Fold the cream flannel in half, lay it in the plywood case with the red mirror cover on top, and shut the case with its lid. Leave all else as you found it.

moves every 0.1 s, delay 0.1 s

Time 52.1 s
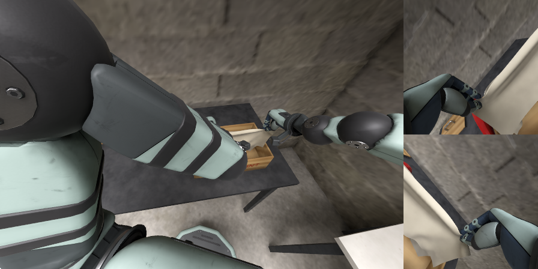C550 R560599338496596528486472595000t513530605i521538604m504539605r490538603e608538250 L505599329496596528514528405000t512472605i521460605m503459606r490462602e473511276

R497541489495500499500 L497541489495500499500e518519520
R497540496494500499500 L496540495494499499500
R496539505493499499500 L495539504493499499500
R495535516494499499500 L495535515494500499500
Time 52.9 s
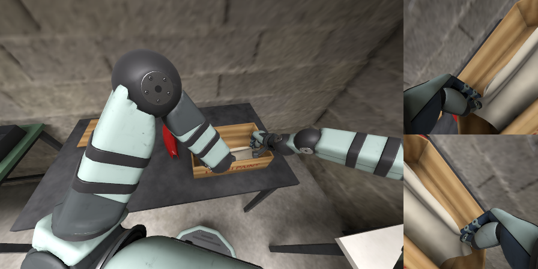C550 R557631344498600510484490598000t513531605i521538604m504539605r490538603e599548271 L503631335498599510516510402000t512472605i521460605m503459606r490462602e478529298

R495524523495500499500 L496523523495500499500
R496523521496500499500 L496523521496500499500
R496521519497500499500 L496522519497500499500
R496518517498500500500 L496519517497500499500
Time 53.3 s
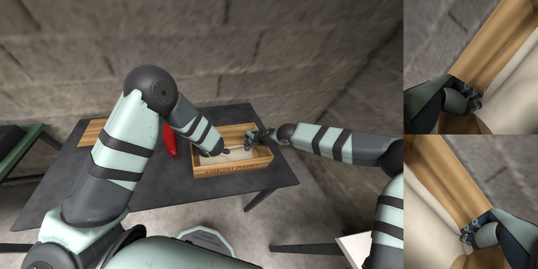C550 R555642354500600502484498599000t513531605i521538604m504539605r490538603e591555280 L501642345499600503516503401000t512472605i521460605m503459606r490462602e475537306

R497515514498500500500 L497515514
R498509507 L498509507499501499500
hold
L499499499500500500500
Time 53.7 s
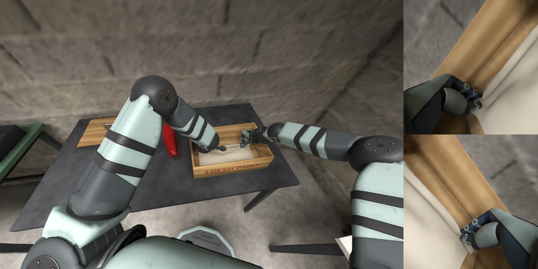C550 R554648359500600500484500599000t513531605i521538604m504539605r490538603e587559283 L500648350500600500515500401000t512472605i521460605m503459606r490462602e473541308

hold
hold
R501497497t501516494i496492496r500501500e504502498 L500497496t502483494i496509496m501505497r500498500
R501492493t500507497i497500499m499504500r499507500 L501492492t500499500i498494502m500489502r499488503
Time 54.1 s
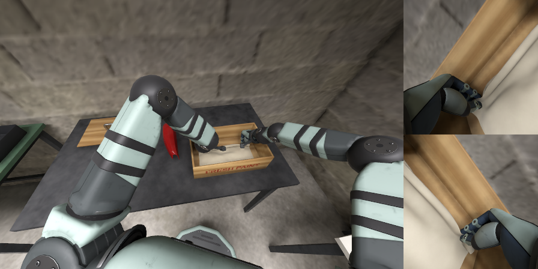C550 R554648359500600500484500599000t513531605i521538604m504539605r490538603e588559283 L500648350500600500515500401000t512472605i521460605m503459606r490462602e473541308

R501482490t500495499i498512501m499515501r498519502 L501482490t500524502i498469504m500465503r497464504
R501470489t500488500i498521501m499520501r500520500 L500472489t500538499i498454500m500455499r498453500
R500459491t501485500i498521500m500514500r500515499 L500461491t500536497i498460497m501466497r500463497
R501453493t500490501i499513500m500509500r501508498 L499454493i497476495m501483496r503481496
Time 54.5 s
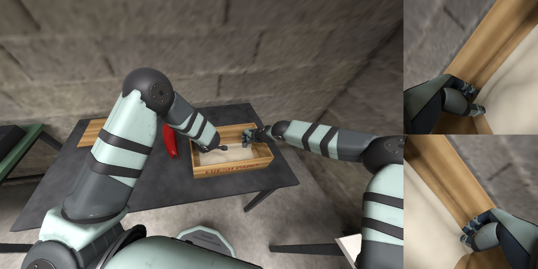C550 R555638355500600500484500599017t513524604i519553605m503555605r489555603e591551278 L501639347500600500515500401060t512497607i520426608m503423609r487423606e471531303

R506452494t500496500 L496453497500503500500t500508498m501492498r502492497e477471484
R514455493 L492457501500507500500i499497499m500496499
R530472490e518491479 L485473505499512500500
R545490488e526503477 L479489508499516500500
